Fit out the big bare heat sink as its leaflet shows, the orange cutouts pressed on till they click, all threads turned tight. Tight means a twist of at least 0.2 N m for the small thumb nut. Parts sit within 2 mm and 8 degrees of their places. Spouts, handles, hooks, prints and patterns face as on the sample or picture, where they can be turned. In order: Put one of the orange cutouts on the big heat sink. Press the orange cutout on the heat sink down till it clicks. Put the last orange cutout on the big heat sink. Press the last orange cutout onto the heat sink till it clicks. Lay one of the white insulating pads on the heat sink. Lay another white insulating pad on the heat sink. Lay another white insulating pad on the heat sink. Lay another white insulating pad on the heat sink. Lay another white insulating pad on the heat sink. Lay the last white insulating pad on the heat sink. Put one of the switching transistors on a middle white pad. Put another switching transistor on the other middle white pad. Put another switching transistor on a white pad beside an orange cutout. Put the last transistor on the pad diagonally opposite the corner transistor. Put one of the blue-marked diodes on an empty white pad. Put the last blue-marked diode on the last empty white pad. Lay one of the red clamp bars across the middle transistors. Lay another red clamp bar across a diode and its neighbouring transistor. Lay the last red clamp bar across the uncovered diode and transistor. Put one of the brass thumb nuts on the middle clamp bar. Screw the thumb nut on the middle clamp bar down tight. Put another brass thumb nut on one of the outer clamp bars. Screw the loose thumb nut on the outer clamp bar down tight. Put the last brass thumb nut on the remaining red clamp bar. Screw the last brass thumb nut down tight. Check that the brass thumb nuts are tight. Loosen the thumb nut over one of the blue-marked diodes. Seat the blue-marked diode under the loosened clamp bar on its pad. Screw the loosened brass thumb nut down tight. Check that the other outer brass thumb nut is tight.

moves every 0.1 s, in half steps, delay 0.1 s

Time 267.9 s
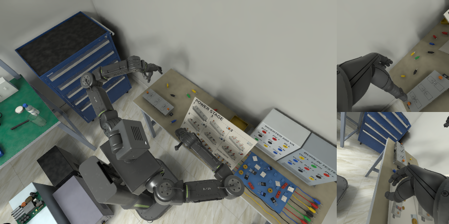C561 R504778352500600500458500591024t513521604i520558605m506557605r491534555l482533550e561734272 L469724432500600499424500435081t513510603i518411604m503410605r489410602l476412586e380707414

B505428510
B505430510
B505433509
B505437509
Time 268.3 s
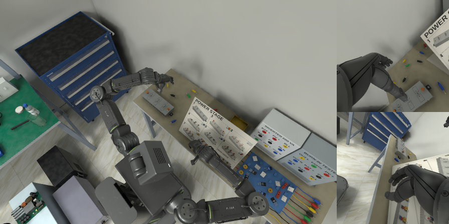C561 R523778332500600500456500590024t513521604i520558605m506557605r491534555l482533550e582734255 L486724411500600500426500433081t513510603i518411604m503410605r489410602l476412586e398707391

B504441508
B504445508
B503449507
B503454506
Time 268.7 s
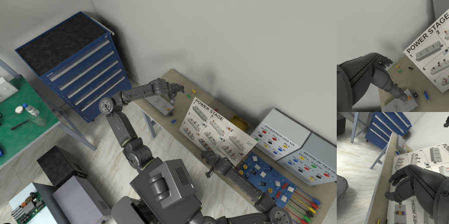C561 R540778317500600500453500589024t513521604i520558605m506557605r491534555l482533550e600734240 L501724395500600500427500431081t513510603i518411604m503410605r489410602l476412586e413707372

B503459505
B503465505
B502471504
B502477504
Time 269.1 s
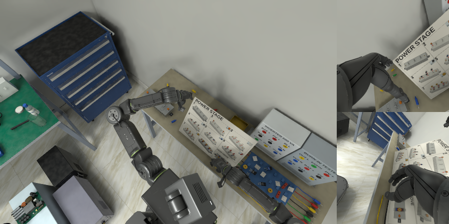C561 R552778306500600500452500588024t513521604i520558605m506557605r491534555l482533550e614734231 L512724383500600500428500430081t513510603i518411604m503410605r489410602l476412586e424707360

B501483503
B501488502
hold
hold
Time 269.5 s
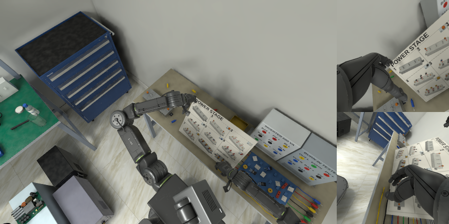C561 R557778302500600500451500587024t513521604i520558605m506557605r491534555l482533550e619734227 L516724379500600500429500430081t513510603i518411604m503410605r489410602l476412586e429707354

hold
hold
hold
hold
